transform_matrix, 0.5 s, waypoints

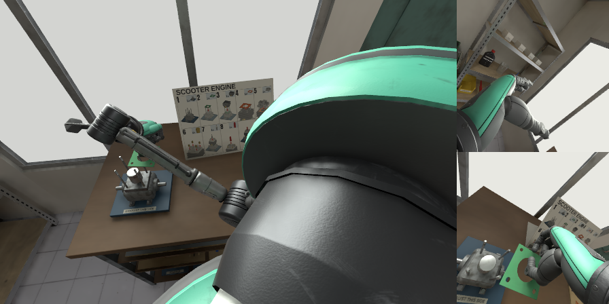R 485 -250 213, 4 -3 -100, 54 -84 4, 4, tips 18 32 106, 19 57 107, 7 44 68, -10 41 60, -22 40 54. L 402 387 519, 63 -77 -9, -78 -61 -14, 96, tips 15 12 123, 21 -106 124, 4 -106 125, -13 -107 122, -28 -104 102. Base. Head -54 48. Camera 47 -64 643, 39 -55 -74, -81 -58 0
right matrix: 0.843 0.537 0.035 0.485 0.538 -0.843 -0.026 -0.250 0.016 0.041 -0.999 0.213; gripper: 0.004; thumb: 0.018 0.032 0.106; index: 0.019 0.057 0.107; middle: 0.007 0.044 0.068; ring: -0.010 0.041 0.060; little: -0.022 0.040 0.054
left matrix: -0.052 -0.776 0.628 0.402 -0.164 -0.614 -0.772 0.387 0.985 -0.143 -0.095 0.519; gripper: 0.096; thumb: 0.015 0.012 0.123; index: 0.021 -0.106 0.124; middle: 0.004 -0.106 0.125; ring: -0.013 -0.107 0.122; little: -0.028 -0.104 0.102
base: 0.000 0.000 0.000
head: -0.948 0.830

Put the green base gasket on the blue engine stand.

right matrix: 0.759 0.649 0.054 0.546 0.650 -0.759 -0.017 -0.237 0.030 0.048 -0.998 0.215; gripper: 0.002; thumb: 0.018 0.033 0.106; index: 0.019 0.056 0.106; ring: -0.010 0.040 0.061; little: -0.021 0.040 0.054
left matrix: -0.051 -0.775 0.630 0.401 -0.163 -0.616 -0.771 0.387 0.985 -0.141 -0.095 0.519
base: -0.001 0.000 0.000
